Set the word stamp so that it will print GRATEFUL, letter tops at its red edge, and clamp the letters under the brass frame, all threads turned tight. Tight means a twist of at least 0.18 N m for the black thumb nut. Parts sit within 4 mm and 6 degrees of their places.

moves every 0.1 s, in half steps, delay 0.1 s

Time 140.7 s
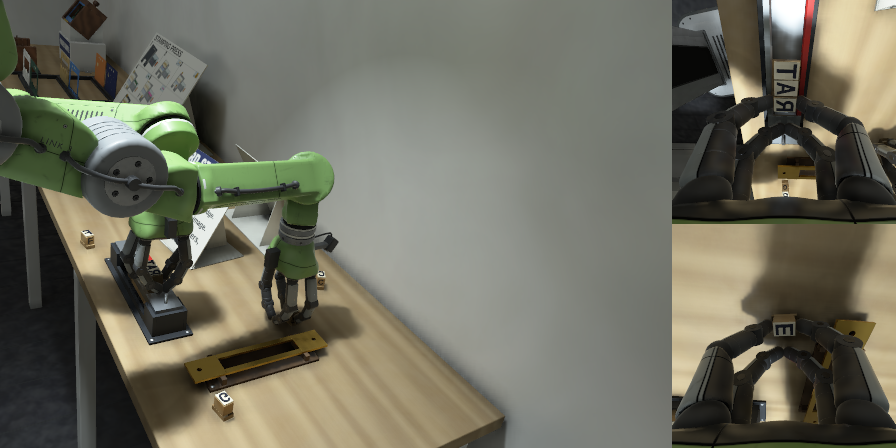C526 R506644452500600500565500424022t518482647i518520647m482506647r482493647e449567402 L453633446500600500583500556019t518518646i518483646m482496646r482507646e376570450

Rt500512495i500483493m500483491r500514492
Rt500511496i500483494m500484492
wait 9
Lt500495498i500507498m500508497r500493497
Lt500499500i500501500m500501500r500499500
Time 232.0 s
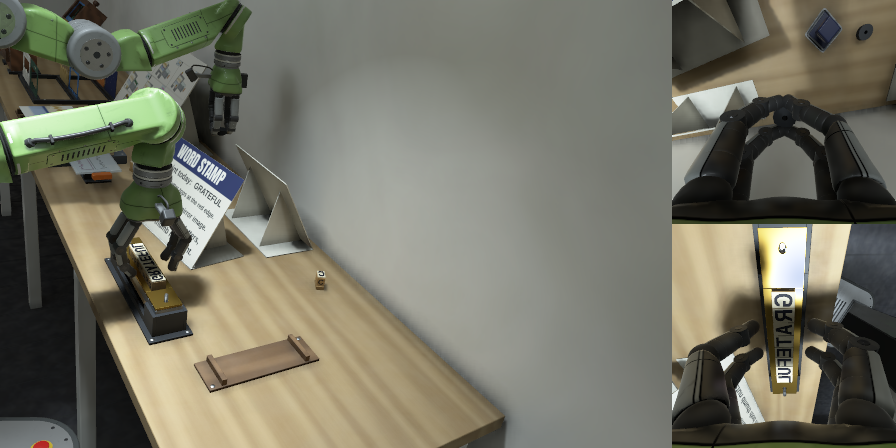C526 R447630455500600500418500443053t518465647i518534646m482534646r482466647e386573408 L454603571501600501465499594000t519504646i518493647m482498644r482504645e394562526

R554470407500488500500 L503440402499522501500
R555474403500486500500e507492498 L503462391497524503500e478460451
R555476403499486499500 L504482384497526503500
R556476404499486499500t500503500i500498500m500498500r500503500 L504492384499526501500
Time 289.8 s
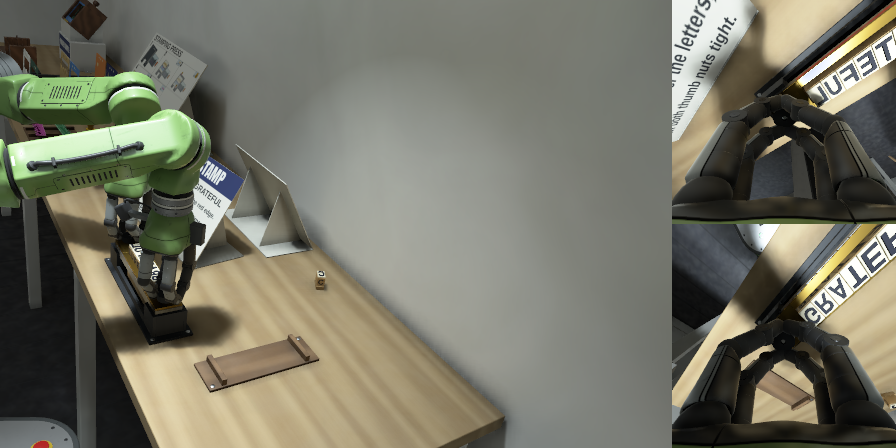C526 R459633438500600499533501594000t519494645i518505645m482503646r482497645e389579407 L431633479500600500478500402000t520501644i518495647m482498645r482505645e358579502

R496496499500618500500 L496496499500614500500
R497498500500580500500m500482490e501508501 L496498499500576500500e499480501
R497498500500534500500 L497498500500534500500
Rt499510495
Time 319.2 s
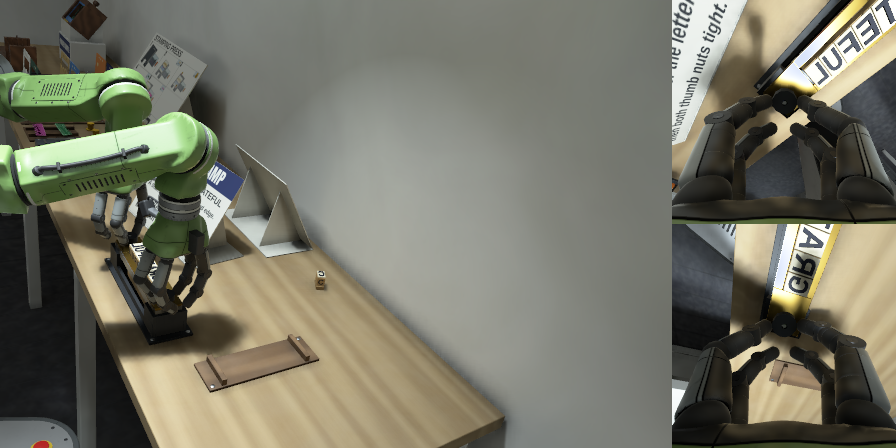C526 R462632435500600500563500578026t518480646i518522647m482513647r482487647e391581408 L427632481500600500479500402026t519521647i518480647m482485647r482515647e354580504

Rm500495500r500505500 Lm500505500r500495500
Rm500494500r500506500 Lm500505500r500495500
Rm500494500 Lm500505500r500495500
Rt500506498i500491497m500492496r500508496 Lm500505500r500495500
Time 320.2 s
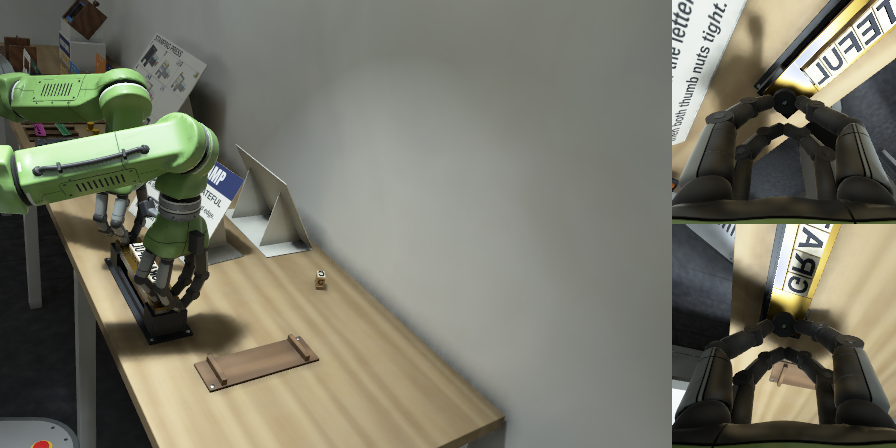C526 R462632435500600500564500577021t519482646i518519646m482505645r482496645e391581408 L427632481500600500478500402021t519518646i518482646m482495645r482505645e354580504

R494498497500530500500t500526487 L500498506500534500500
R496496496501530499500 L500498506499536499500t499473487
R496498496500532500500 L500498506499536499500
R494498497500532500500 L501498504500534500500
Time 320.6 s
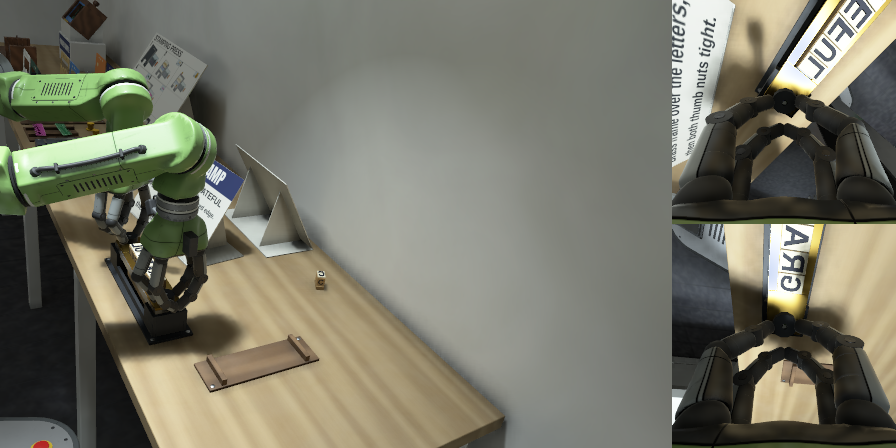C526 R461632434500600500576500565020t518483646i518519646m482505645r482496645e390582408 L427632481500600500459500409021t520518646i518482646m482495645r482505645e354579504

R496498499500524500500 L500498503500526500500
R496498499500516500500 L500498503500518500500
R499498499500512500500 L499498501500514500500
R497498500500496500500 L497498500500496500500
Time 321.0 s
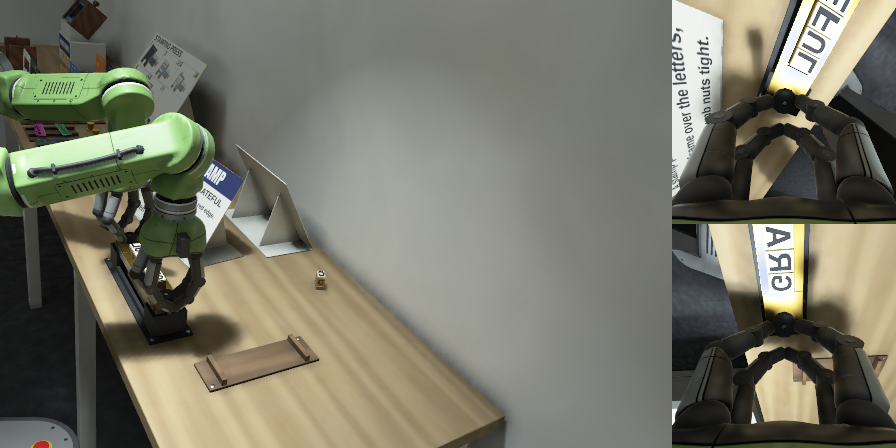C526 R461632434500600500586500551020t517483646i518519646m482505645r482496645e390582407 L427632482500600500443500418021t520519646i518482646m482495645r482505645e354579503

R499498501
hold
hold
hold
R499498501500498500500t501514495i499480492m500481490r500519490 L492498500500496500500t499486495i501521492m500519490r500481490
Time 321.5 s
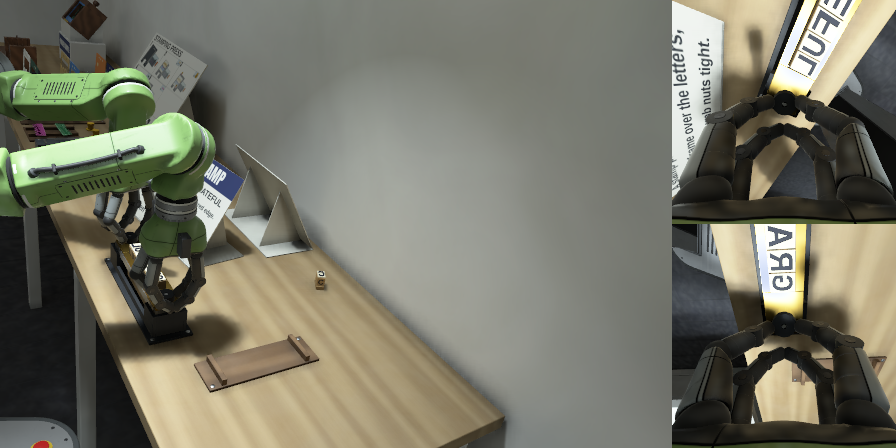C526 R461632434500600500584500554020t517483646i518519646m482505645r482496645e390582407 L428632482500600500445500416020t519518646i518482646m482495645r482505645e354579503

R499496501500494497500t499500500i500499500m500499500r500501500 L489498500500490500500t499500500i500501500m500501500r500499500
R499496501500490497500t500499500i500501500m500501500r500499500 L489498500500488500500t500501500i500499500m500499500r500501500
R499498501500488500500t500499500i500502500m500501500r500499500 L492498500500486500500t500501500i500499500m500499500r500501500
R500498503500486500500t501499499m500501499r500499499 L493498499500482500500t500501499i500499499m500499499r500501499
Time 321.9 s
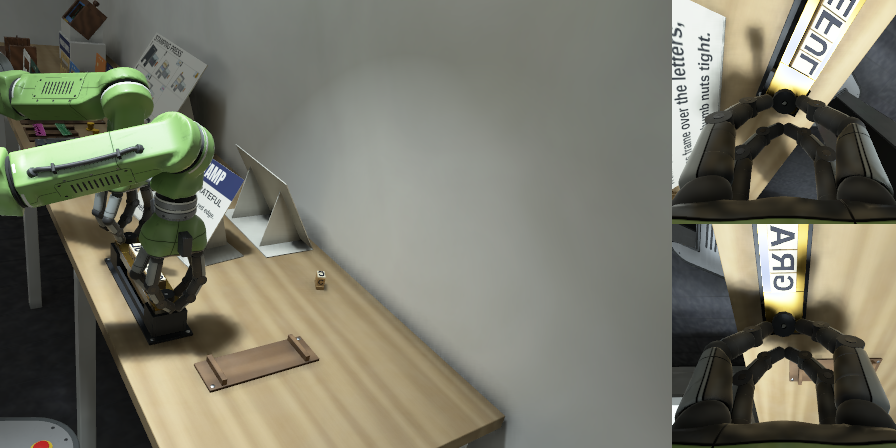C526 R461632434501600500582499557024t516481646i518521646m482507646r482494646e389582407 L427632482500600500449500414025t519520646i518480647m482493646r482507646e353579504

R501498501500484500500t500498499i500502499m500502499r500498499 L494498497500482500500t500502499i500499499m500498499r500502499
R501498501500488500500t501492500i500507500m500512500r500489500 L496498499500484500500t500508500i500493500m500489500r500511500
R500496500500494500500t501496501i500503501m500511501 L497500497500486500500i500494500m500484501r500516501
R497492500t501493501i500507501m500515501r500484501 L497500497500480500500t499504500i500496500
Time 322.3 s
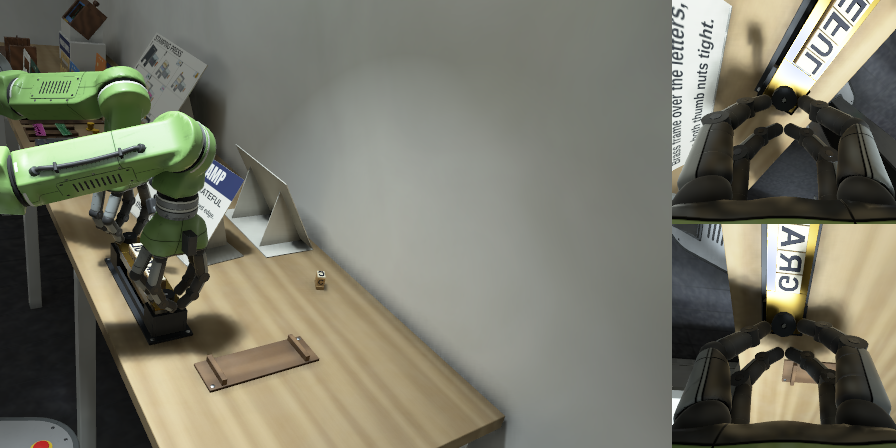C526 R461632434500600500576500565030t517477646i518523646m482510645r482491646e390582408 L426632482500600500460500409030t519524646i518478646m482490645r482510645e353579504

R497486500t501497501i500503501m500510501 L497500494500472500500t499499500i500501500m500491501r500509501
R497480500t501499500i500501500 L497500494500474500500t499496500
R499478499t500502500i500498500m500504500r500496500 L499500496500482500500
R499484499m500502500 L499500499500490500500
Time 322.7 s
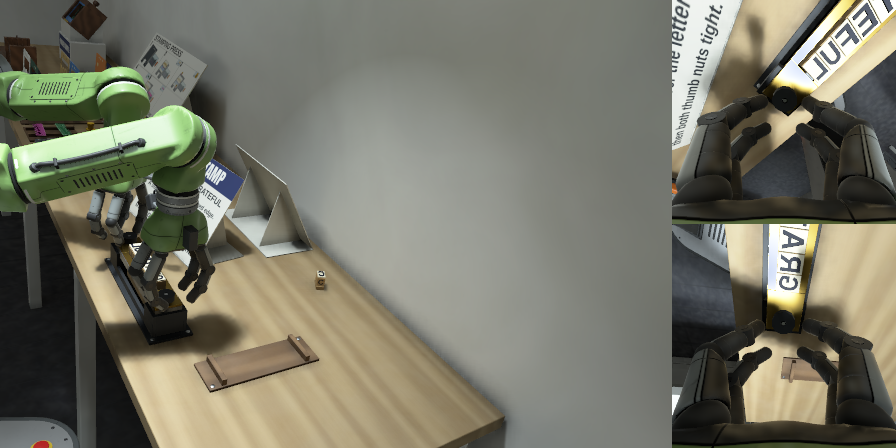C526 R461629434501600500575500566041t518472647i518528647m482524647r482476647e390581408 L426632481500600500475500403036t518526646i518475646m482477646r482523646e353580504

L497500500
hold
R497500500
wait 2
L500498497
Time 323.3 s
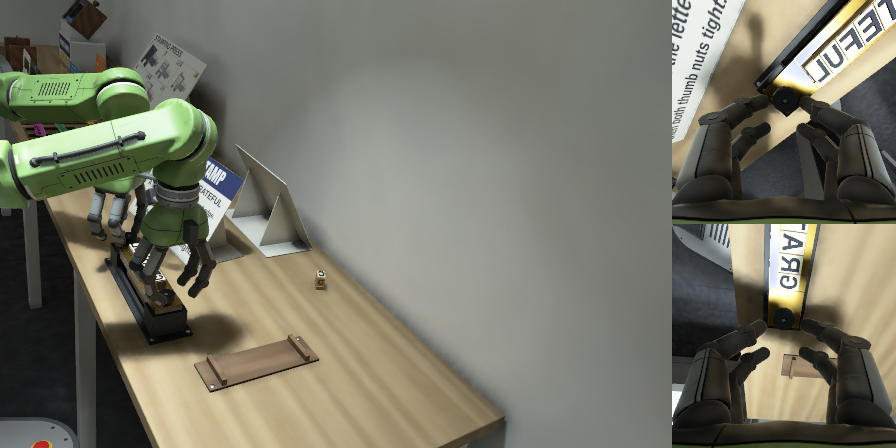C526 R461627434500600500575500566036t518474647i518526647m482526646r482474647e391581408 L426632481500600500479500402033t518524646i518476646m482476647r482524647e353580504

L503498497t500498500i500502500m500503500r500497500
Lt500496500i500504500m500505500r500495500
Li500504500
Lt500496500i500504500m500505500r500495500
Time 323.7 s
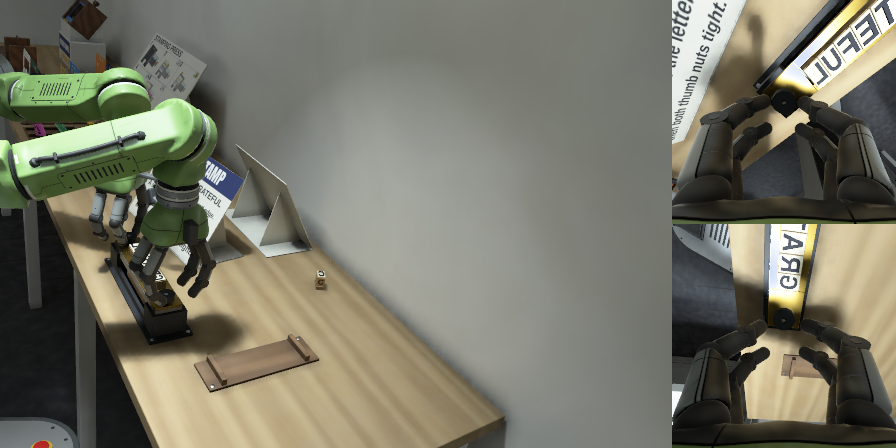C526 R461627434500600500575500566036t518474647i518526647m482526646r482474647e391581408 L426632480500600500479500402028t518522646i518478646m482479647r482521647e354580504

Lt500496500i500505500m500505500r500495500
Lt500501500i500499500m500505500r500495500
Li500499500m500505500r500495500
Lm500505500r500495500
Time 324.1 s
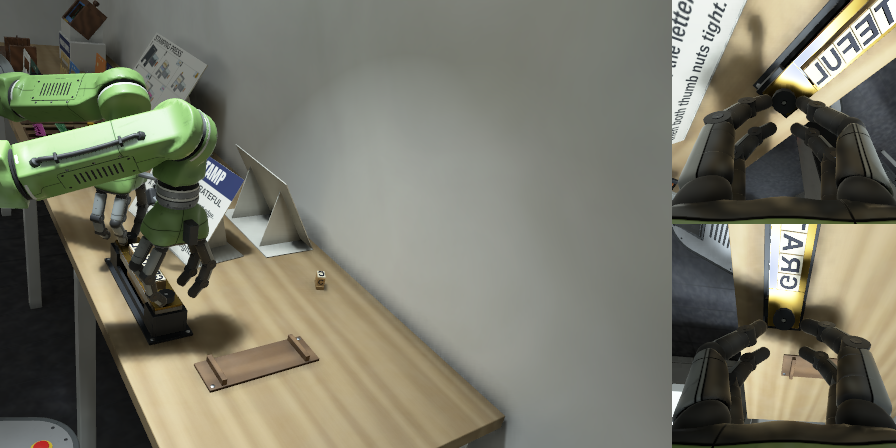C526 R461627434500600500575500566036t518474647i518526647m482526646r482474647e391581408 L426632480500600500479500402027t518521646i518479647m482485647r482515647e354580504

Lm500505500r500495500
Lm500505500r500495500
Lm500505500r500495500
Lm500505500r500495500
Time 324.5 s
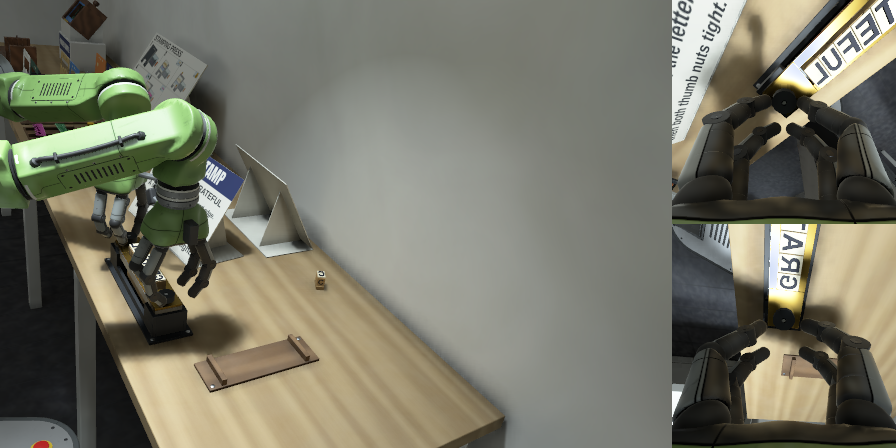C526 R461627434500600500575500566036t518474647i518526647m482526646r482474647e391581408 L426632480500600500479500402027t518522646i518478647m482490647r482510647e354580504

Lm500505500r500495500
Lt500490497i500516495m500514493r500486493
Lt500499501i500503500m500503500r500497500
Lt500499500i500503499m500504498r500496498
Lt500489496i500517494m500519491r500481491
Lt500478490i500532484m500532479r500468479
L497498500500504500500t500473486i500538478m500538472r500462472
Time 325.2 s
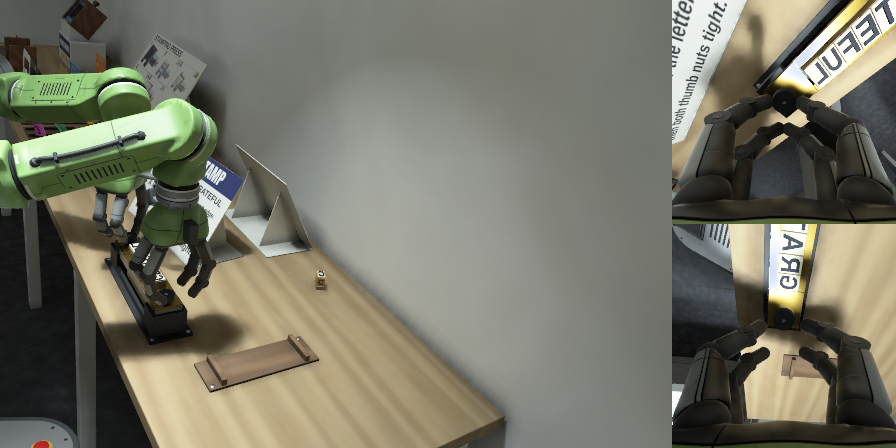C526 R461627434500600500575500566036t518474647i518526647m482526646r482474647e391581408 L426632480500600500479500402022t518519646i518481646m482495647r482505647e354580504

L499498501500514500500t500474487i500537479
L500498503500526500500i500538479
L499498504501534499500
L499498504501536499500
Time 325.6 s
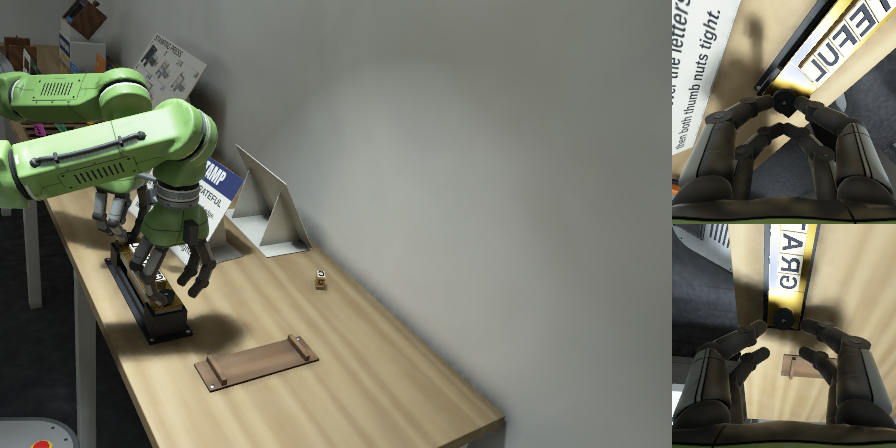C526 R461627434500600500575500566036t518474647i518526647m482526646r482474647e391581408 L427632481500600500468500405021t518518645i518482646m482495646r482505646e354580504

L500498503500536500500
L500498503500534500500
L500498503500526500500
L500498500500518500500
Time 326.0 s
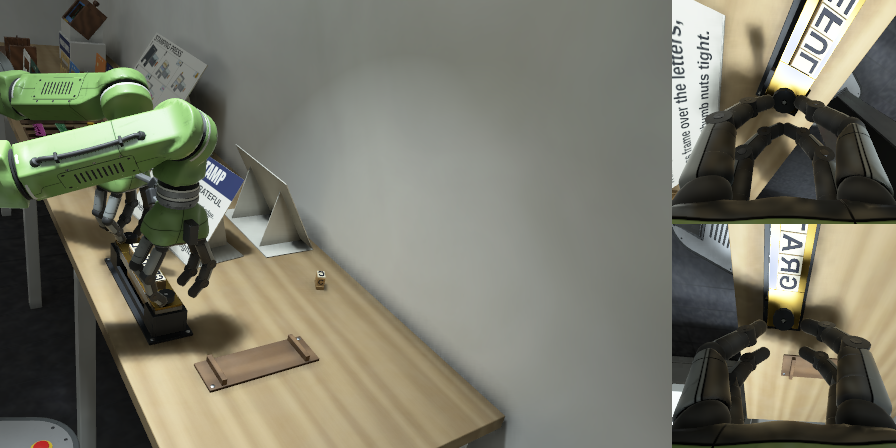C526 R461627434500600500575500566036t518474647i518526647m482526646r482474647e391581408 L427632482500600500447500415021t519518645i518482646m482495646r482505646e354579504

L499498499500498500500
hold
hold
hold
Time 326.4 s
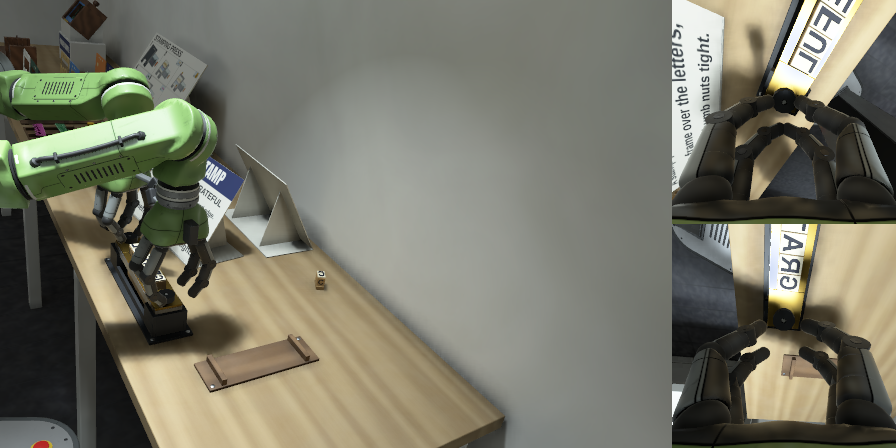C526 R461627434500600500575500566036t518474647i518526647m482526646r482474647e391581408 L427632482500600501447500415021t519518645i518482646m482495646r482505646e354579504

hold
L496498499499498499500t499479491i501531485m500531480r500469480
L496498496499494499500t500492497i500513496m500513494r500487494
L496498496499490499500t500501500i500500501m500499500r500501500
L496498496500488500500i500499500
L497498497500484500500t500502500i500499500m500499500r500501500
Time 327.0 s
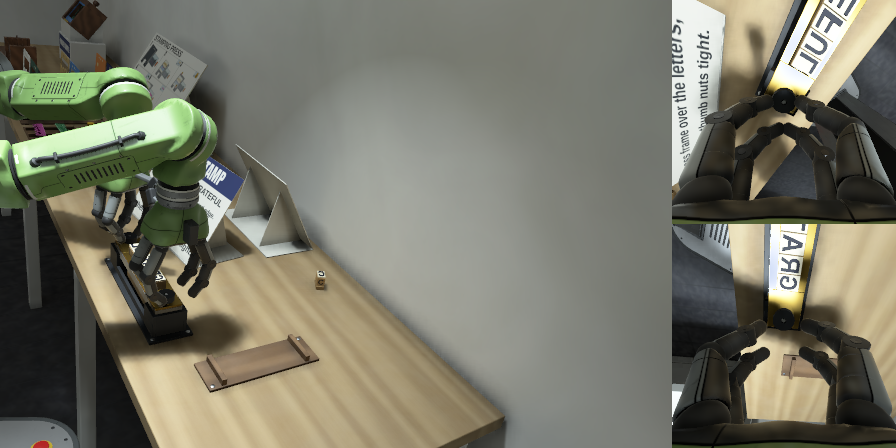C526 R461627434500600500575500566036t518474647i518526647m482526646r482474647e391581408 L427632482500600500451500413023t519519646i518480647m482494647r482506647e353579504

L497498497500484500500t500502500i500499499m500499499r500501499
L497498497500488500500t500506500i500496499m500495499r500505499
L497498497500490500500t499508501i500493500m500487500r500513500
L497500497500482500500t499506501m500484501r500516501
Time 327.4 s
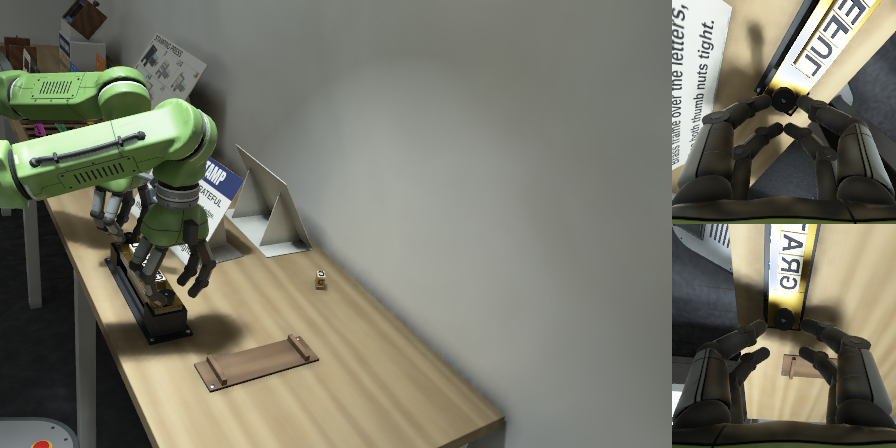C526 R461627434500600500575500566036t518474647i518526647m482526646r482474647e391581408 L426632481500600500460500408029t519522646i518478646m482492646r482508646e353579504

L497500497500474500500t499502500i500498500
L496500496500476500500t500498500i500501500m500493500r500507500
L499500496500482500500t500497500i500503500
hold
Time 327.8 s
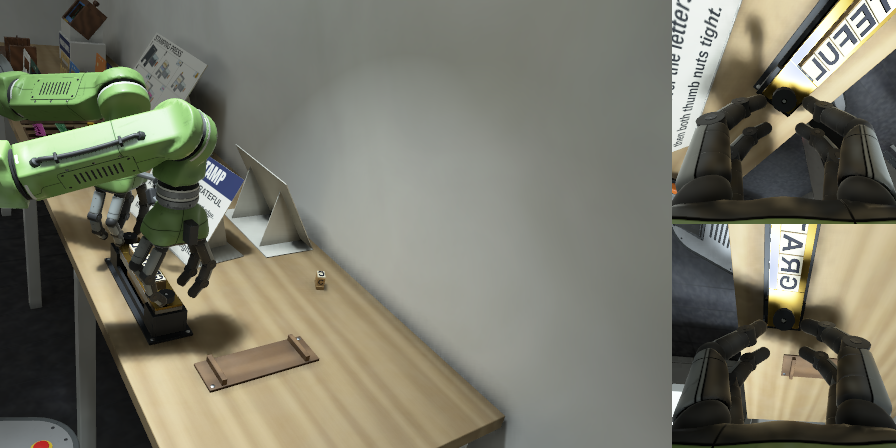C526 R461627434500600500575500566036t518474647i518526647m482526646r482474647e391581408 L426632481500600500474500403038t518527646i518473647m482477647r482523647e353579504

L499500499500496500500r500501500
hold
hold
L499500501
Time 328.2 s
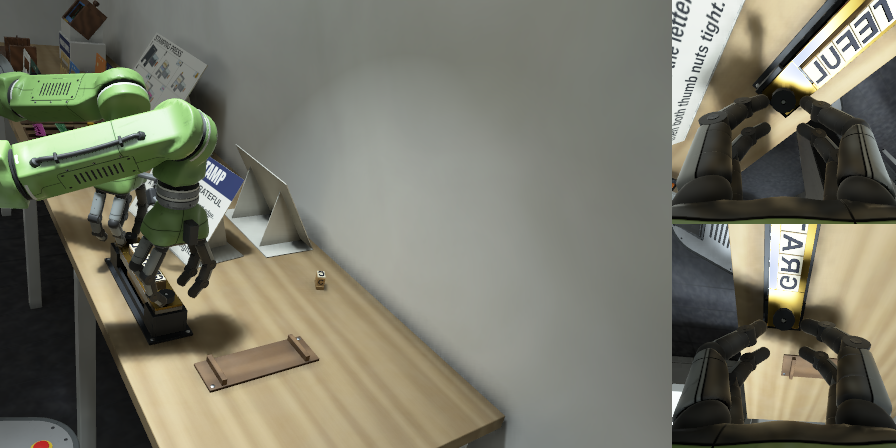C526 R461627434500600500575500566036t518474647i518526647m482526646r482474647e391581408 L426632480500600500478500402034t518525646i518475647m482476647r482524647e354580504

Lt500498500i500503500m500503500r500497500
Lt500495500i500505500m500505500r500495500
Li500505500m500505500r500495500
Lt500496500i500505500m500505500r500495500
Lt500501500i500501500m500505500r500495500
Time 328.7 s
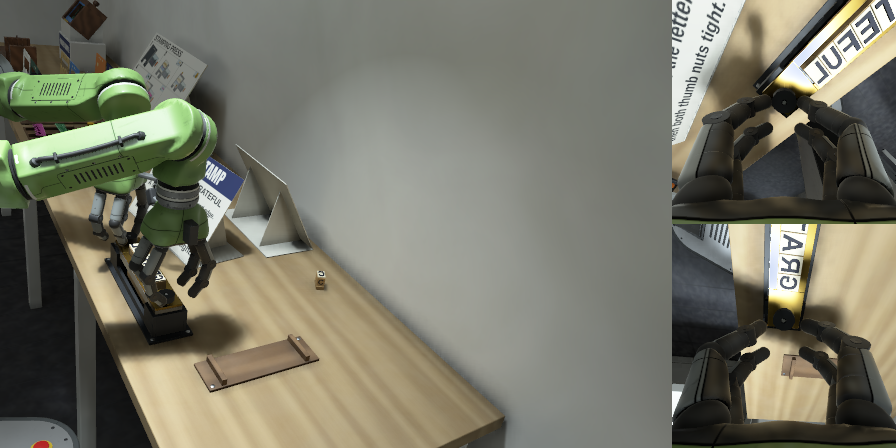C526 R461627434500600500575500566036t518474647i518526647m482526646r482474647e391581408 L426632480500600500478500402027t518521646i518479647m482480647r482520647e354580504

Lm500505500r500495500
Lm500505500r500495500
Lm500505500r500495500
Lm500505500r500495500
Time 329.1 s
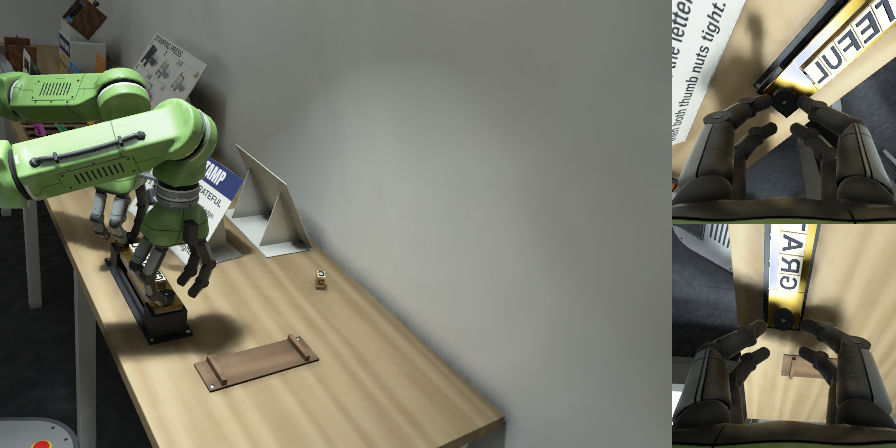C526 R461627434500600500575500566036t518474647i518526647m482526646r482474647e391581408 L426632480500600500478500402027t518522647i518479647m482485647r482515647e354580504

Lm500505500r500495500
Lm500505500r500495500
Lm500506500r500494500
Li500502500m500503500r500497500
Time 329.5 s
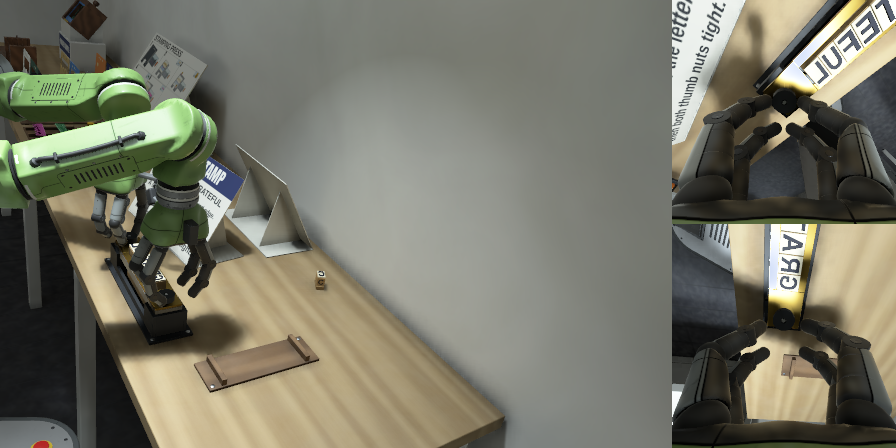C526 R461627434500600500575500566036t518474647i518526647m482526646r482474647e391581408 L426632480500600500478500402027t518522646i518479647m482491647r482509647e354580504

Lt500489497i500516494m500514493r500486493
Lt500479492i500531486m500527483r500473483
Lt500473487i500540478m500535474r500465474
L497498500501502499500
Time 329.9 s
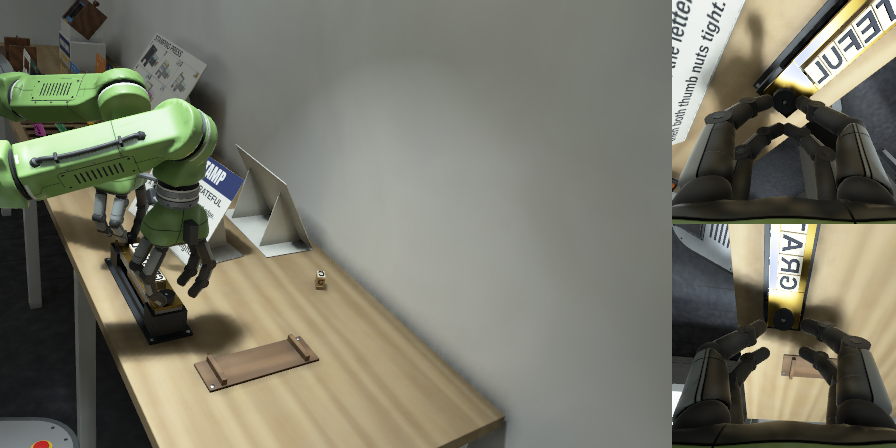C526 R461627434500600500575500566036t518474647i518526647m482526646r482474647e391581408 L426632480500600500478500402022t518519646i518481646m482495646r482505646e354580504

L499498501501512499500t500476488i500536480m500532478r500468478
L500498503500524500500t500482492i500527487m500524486r500476486
L501498504500530500500t500488496i500519493m500516492r500484492
L499498504500530500500
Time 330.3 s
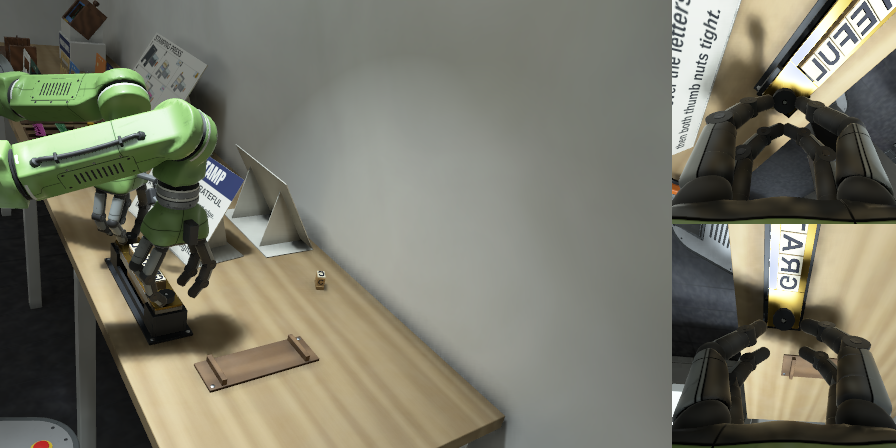C526 R461627434500600500575500566036t518474647i518526647m482526646r482474647e391581408 L426632481500600500468500405021t518519646i518482646m482495645r482505645e353579504

L500498503500532500500t500486495i500522491m500519490r500481490
L500498503500532500500t499483493i500526488m500523487r500477487
L501498504500532500500t499480492i500530486m500526484r500474484
L501498504500532500500t499478490i500533483m500530481r500470481
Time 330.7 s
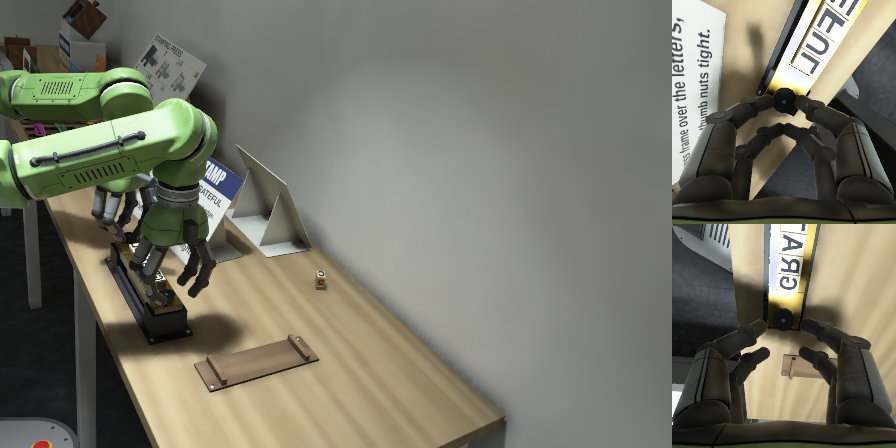C526 R461627434500600500575500566036t518474647i518526647m482526646r482474647e391581408 L427632482500600500448500414021t519519646i518482646m482495646r482505646e354579504

L500498503500532500500t499475488i500536480m500533478r500467478
L500498503499530499500t499473487i500539478m500535475r500465475
L500498500499522499500
Lt499475487
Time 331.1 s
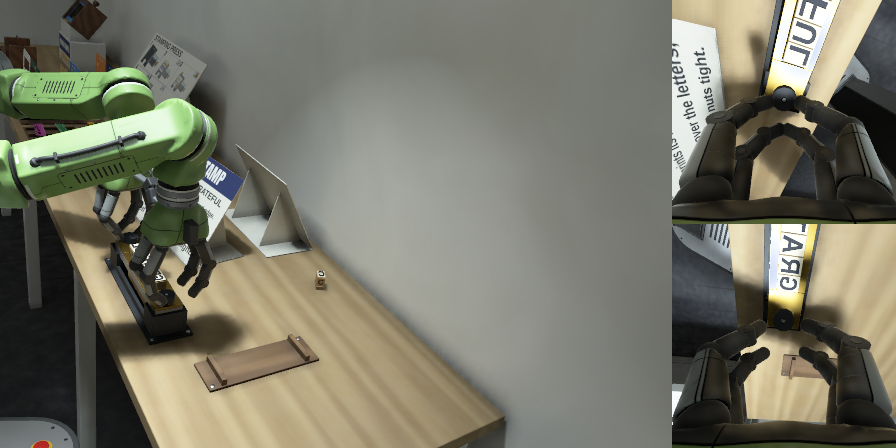C526 R461627434500600500575500566036t518474647i518526647m482526646r482474647e391581408 L427632483500600500431500428020t519518646i518482646m482495645r482505645e353578504

L501498496
hold
L500498497500500500500
hold
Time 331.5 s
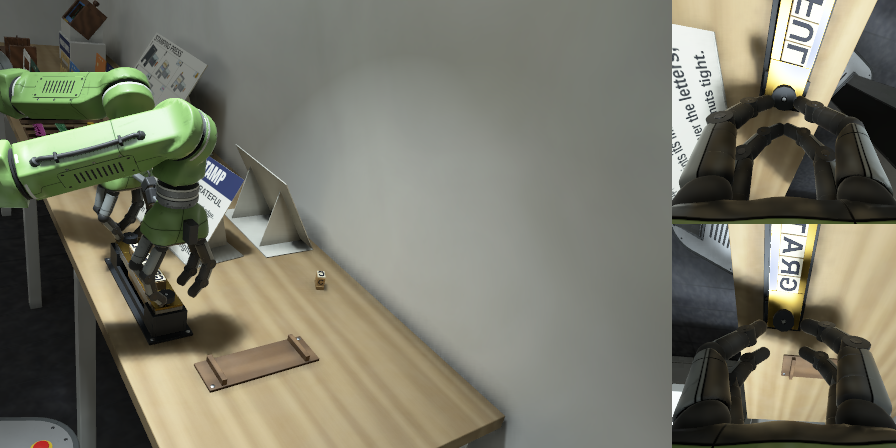C526 R461627434500600500575500566036t518474647i518526647m482526646r482474647e391581408 L427632483500600500430500428020t518517645i518482646m482495645r482505645e353578504

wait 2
L501498496500498500500t500479490i500534482m500530480r500470480
L501498493500494500500t500491496i500515494m500514493r500486493
L501496493500490497500t500501500i500500501m500499500r500501500
L501496493499486499500t500501500i500499500m500498500r500502500
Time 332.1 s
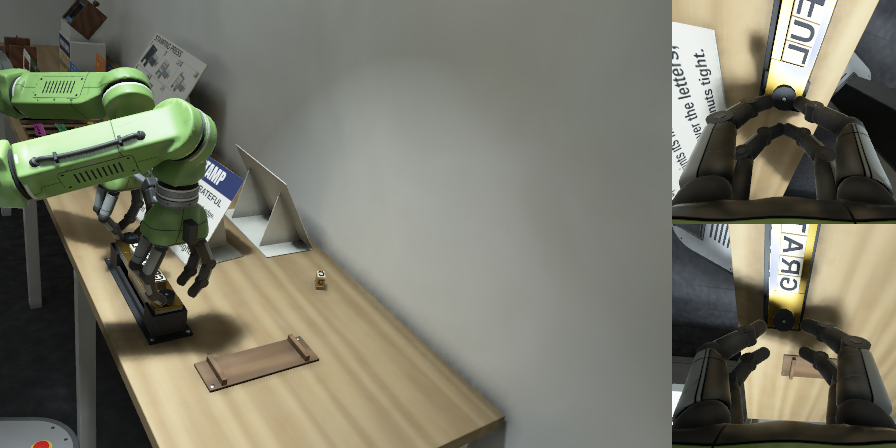C526 R461627434500600500575500566036t518474647i518526647m482526646r482474647e391581408 L427632483500600500432500427020t518518645i518482646m482495646r482505645e354578503

L500498494500482500500t500501500i500499500m500497500r500503500
L498498493500480500500t500501499i500499499m500497499r500503499
L497496494500474500500t500504500i500497500m500495500r500505500
L497498494500468500500t500509500i500493499m500486500r500514500
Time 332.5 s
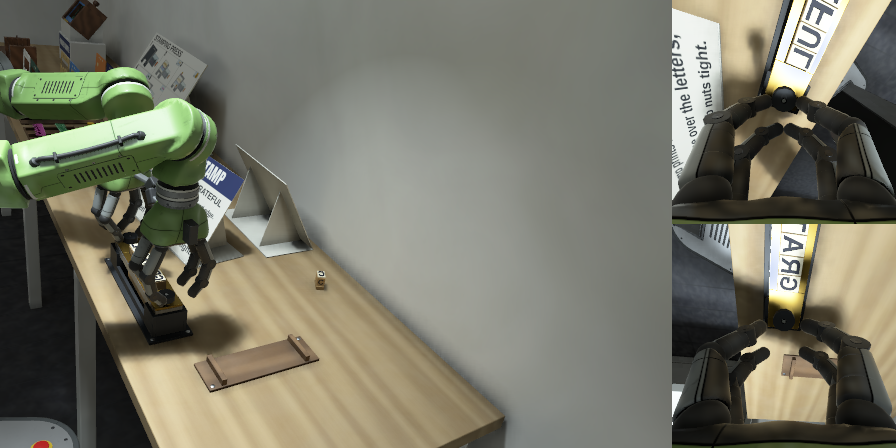C526 R461627434500600500575500566036t518474647i518526647m482526646r482474647e391581408 L427632482500600500441500419026t518520646i518479647m482492646r482508646e354578504

L494500494500454500500t500507501m500485501r500515501
L493502493500446500500t500503501i500497500m500488501
L496500493500456500500t500498501i500501501
L497500494500474500500t500497500i500503500
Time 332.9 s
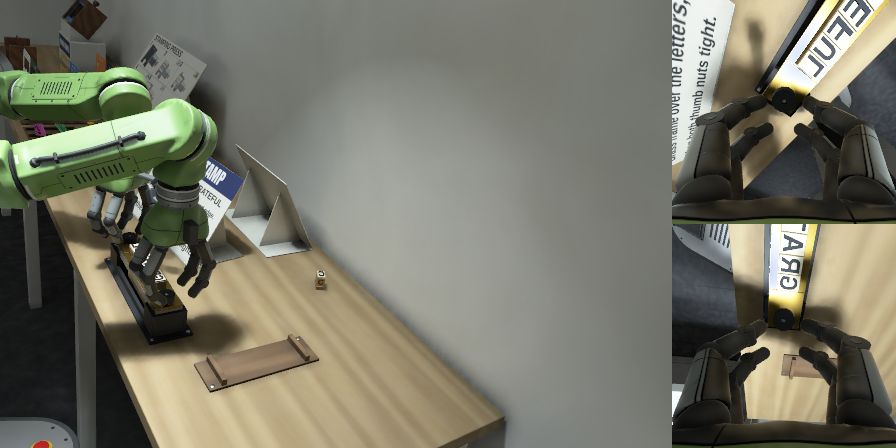C526 R461627434500600500575500566036t518474647i518526647m482526646r482474647e391581408 L426632481500600500467500405039t518528646i518473646m482478646r482522646e354579504

hold
hold
hold
Lt500496500i500504500m500505500r500496500
hold
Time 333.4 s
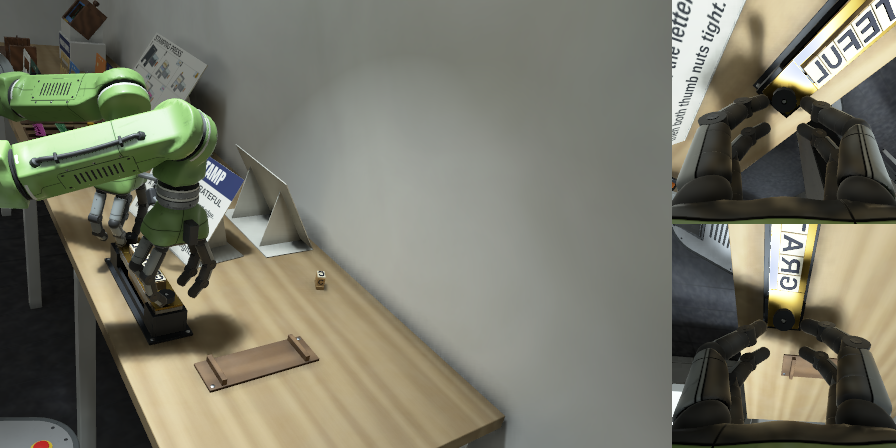C526 R461627434500600500575500566036t518474647i518526647m482526646r482474647e391581408 L426632480500600500478500402032t518524646i518476646m482477647r482524646e354580504

Lt500496500i500504500m500505500r500496500
Lt500496500i500504500m500505500r500496500
Lt500496500i500504500m500505500r500496500
Lt500501500i500499500m500505500r500496500
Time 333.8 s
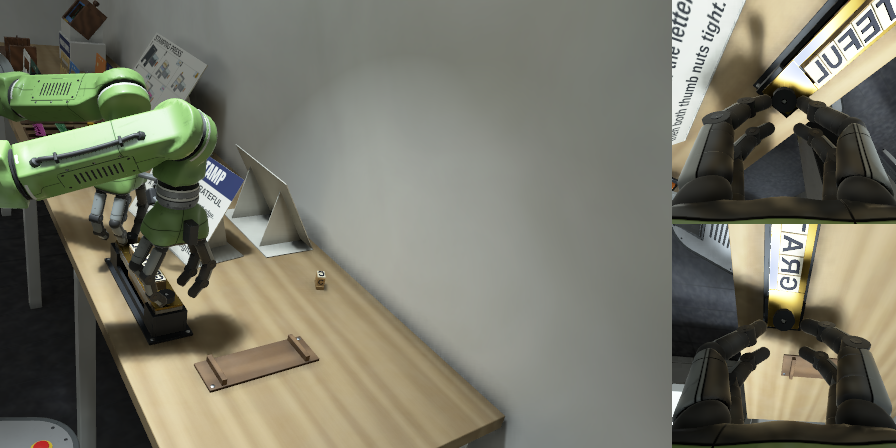C526 R461627434500600500575500566036t518474647i518526647m482526646r482474647e391581408 L426632480500600500478500402025t518520647i518479647m482482647r482519646e354580504

Lm500505500r500496500
Lm500505500r500496500
Lm500505500r500496500
Lm500505500r500496500
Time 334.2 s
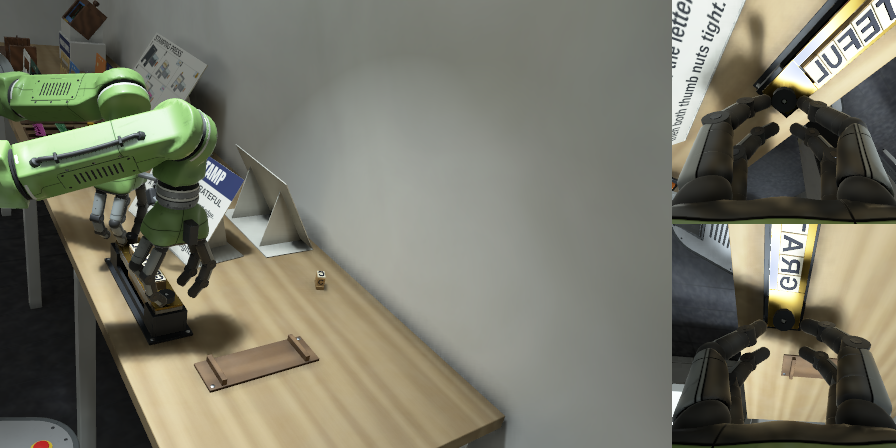C526 R461627434500600500575500566036t518474647i518526647m482526646r482474647e391581408 L426632480500600500478500402028t518522646i518478647m482488647r482515646e354580504

Lm500505500r500496500
Lm500505500r500496500
Lm500505500r500496500
Lr500496500
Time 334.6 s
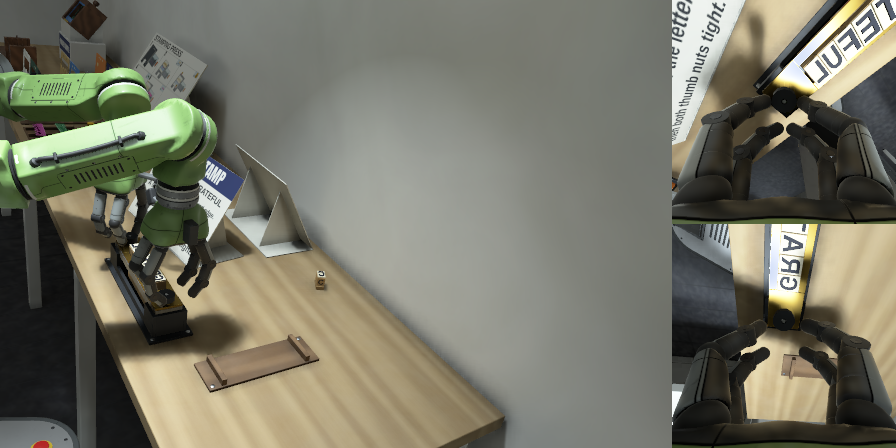C526 R461627434500600500575500566036t518474647i518526647m482526646r482474647e391581408 L426632480500600500478500402028t518522646i518478647m482493647r482510646e354580504

Lr500496500
Lr500495500
Lt500494498i500509497m500510495r500492496
Lt500483494i500524491m500524486r500478487
Lt500499500i500499500m500501499r500497499
Lt500492497i500513496m500516492r500484493
Lt500482492i500527488m500529482r500471483
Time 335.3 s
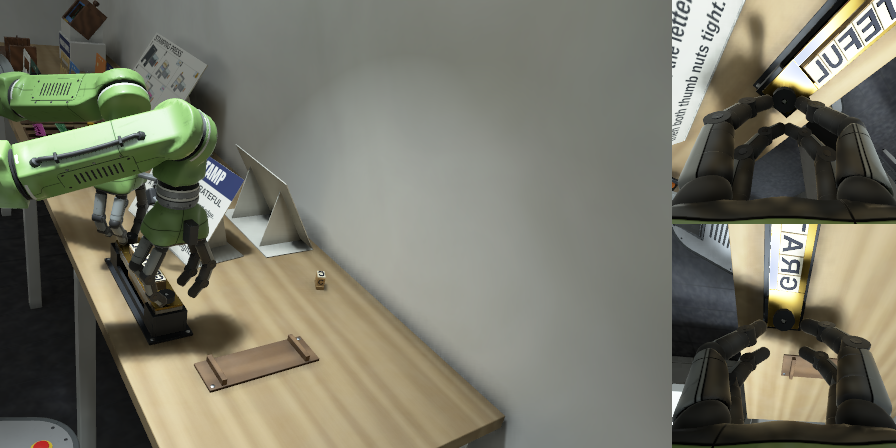C526 R461627434500600500575500566036t518474647i518526647m482526646r482474647e391581408 L426632480500600500478500402024t518520646i518480646m482495647r482507646e354580504

Lt500474487i500538479m500538472r500462473
L500498500501506499500
L501498501500518497500i500536480
L501498504499528499500
L501498504500532500500
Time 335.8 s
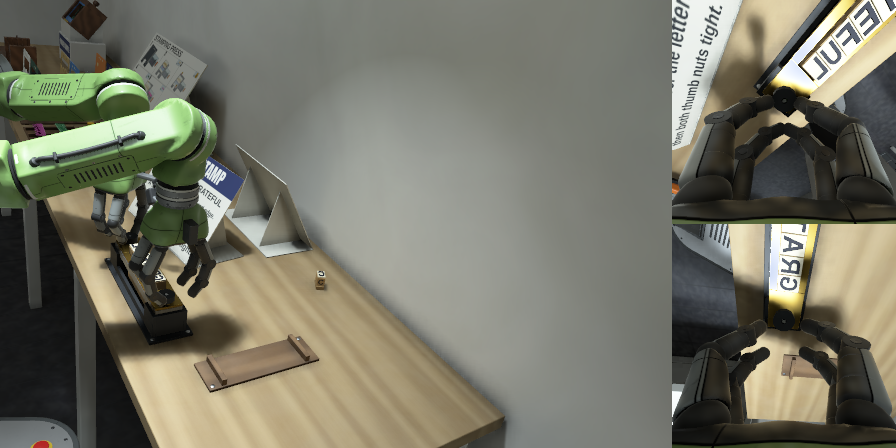C526 R461627434500600500575500566036t518474647i518526647m482526646r482474647e391581408 L426632481500600500471500404021t518518645i518482645m482496646r482506646e353579504

L503498503500528500500t500475488
L500498503500520500500
L499498501500514500500
L500498500501512499500
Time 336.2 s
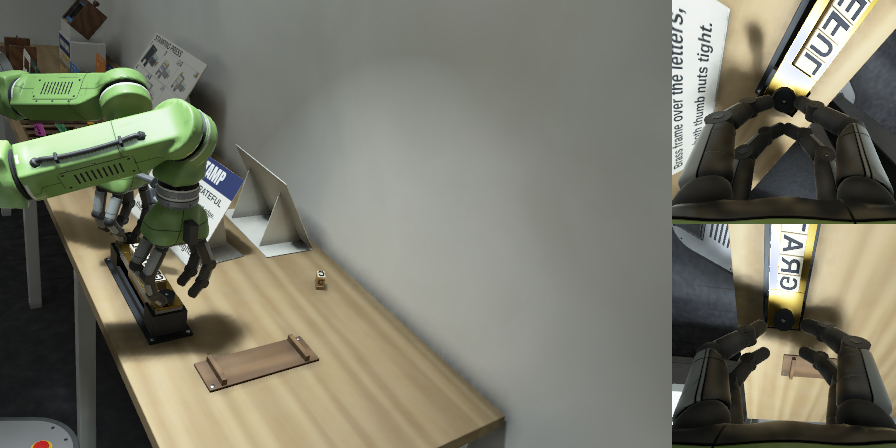C526 R461627434500600500575500566036t518474647i518526647m482526646r482474647e391581408 L427632482500600500455500410021t519518645i518482645m482496646r482506646e353579504

L500498500500512500500
L499498501500512500500
L499498501500512500500
L499498501500512500500
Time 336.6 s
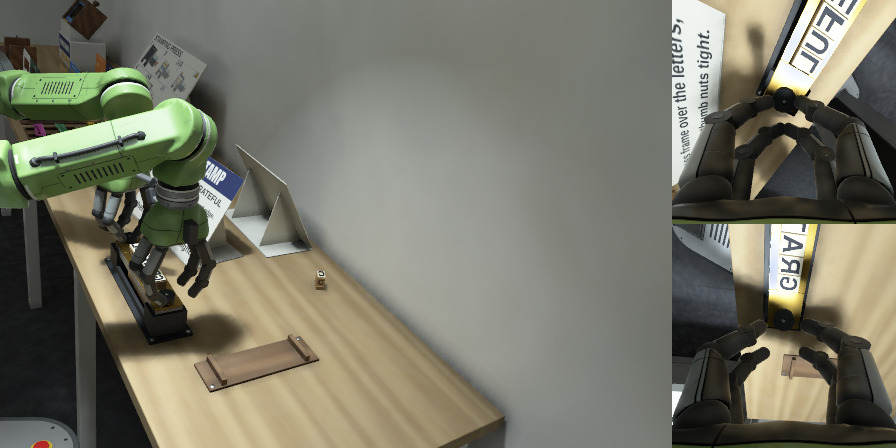C526 R461627434500600500575500566036t518474647i518526647m482526646r482474647e391581408 L427632482500600500449500414021t519518645i518482645m482496646r482506646e354579504

L499498501499512499500
L499498501499512499500
L499498501501512499500
L497498500500498500500
